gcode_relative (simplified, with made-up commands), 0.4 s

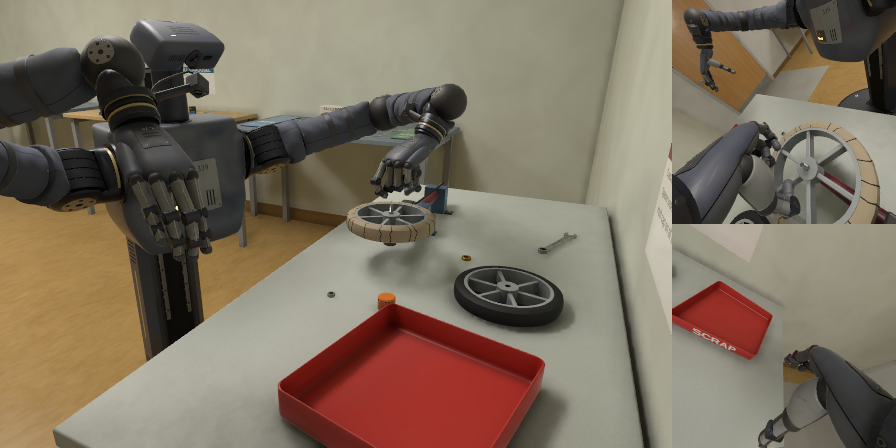R 530 -210 222, 0 0 -100, 100 0 0, 96, tips 15 -12 123, 21 106 124, 4 106 125, -13 107 122, -28 104 102. L 457 284 149, -1 -5 -100, 15 99 -5, 29, tips 16 -16 107, 16 -77 108, 6 -44 74, -10 -40 66, -21 -39 59. Base. Camera 1069 -427 434, -70 62 -35, 66 75 0

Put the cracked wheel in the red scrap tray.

T2 G91 G1 X-8.1 Y1.5 Z-15.6 A0.0 B0.0 C0.7 S28.9
